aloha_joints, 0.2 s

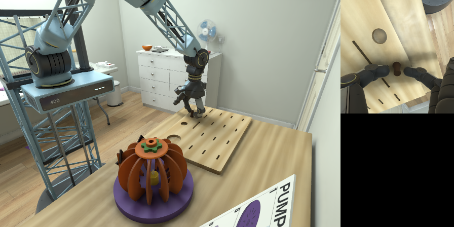R joints -7 49 46 107 -45 45 -82, 533 423 35, -5 2 -100, -93 37 5, 30, tips 0 -29 157, 30 122 160, 0 24 159, -30 123 159. Torso joints 505. Camera 1031 -282 475, -60 66 -46, 74 67 -1
[-0.115, 0.854, 0.806, 1.870, -0.783, 0.793, -1.430, 0.20, 0.000, -0.029, 0.157, 0.030, 0.122, 0.160, 0.000, 0.024, 0.159, -0.030, 0.123, 0.159, 0.505]

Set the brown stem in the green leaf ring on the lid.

[-0.115, 0.854, 0.806, 1.871, -0.783, 0.793, -1.430, 0.18, 0.000, -0.028, 0.157, 0.030, 0.124, 0.157, 0.000, 0.022, 0.160, -0.030, 0.124, 0.157, 0.505]
